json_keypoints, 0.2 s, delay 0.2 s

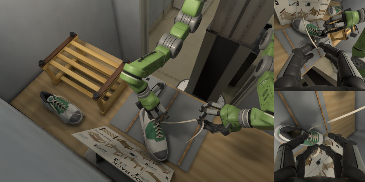R 575 -77 213, 2 52 -86, 29 82 50, 53, tips 18 -38 147, 18 31 147, -18 7 145, -18 -10 147. L 521 84 300, 13 -69 -71, -36 -70 62, 0, tips 18 6 146, 18 -8 145, -18 -25 146, -18 26 147. Base. Camera 878 60 1024, -38 -31 -87, -57 82 -4
{"right": {"points": [572.4, -138.9, 316.0, 564.8, -106.7, 195.1, 585.7, -47.2, 231.5], "thumb": [18.4, -37.9, 146.7], "index": [18.4, 30.8, 146.8], "middle": [-18.4, 6.6, 145.4], "ring": [-18.4, -10.4, 146.7]}, "left": {"points": [505.2, 167.3, 385.1, 517.0, 77.1, 306.2, 524.2, 91.1, 293.8], "thumb": [18.1, 5.7, 145.5], "index": [18.4, -7.5, 145.3], "middle": [-18.4, -24.6, 146.3], "ring": [-18.4, 25.5, 146.8]}, "base": [0.0, 0.0, 0.000]}

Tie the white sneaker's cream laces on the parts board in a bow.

{"right": {"points": [590.3, -117.0, 351.5, 599.7, -99.8, 227.7, 591.3, -33.9, 257.7], "thumb": [18.4, -38.0, 146.7], "index": [18.4, 31.0, 147.0], "middle": [-18.4, 4.8, 144.5], "ring": [-18.4, -4.7, 144.7]}, "left": {"points": [503.6, 163.3, 396.3, 515.3, 73.6, 316.9, 522.9, 87.6, 304.7], "thumb": [18.6, 3.9, 144.1], "index": [18.4, -4.8, 143.7], "middle": [-18.4, -24.0, 146.1], "ring": [-18.4, 24.3, 146.2]}}
